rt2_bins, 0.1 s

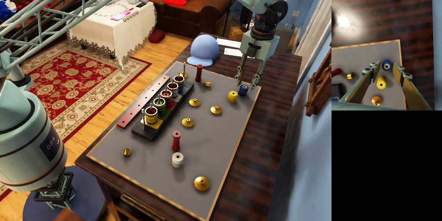R 1000 246 72, 0 0 -100, 72 -70 0, 51. Camera 622 -562 707, 0 70 -71, 100 0 0

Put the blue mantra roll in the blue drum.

0 128 128 128 128 128 128 209
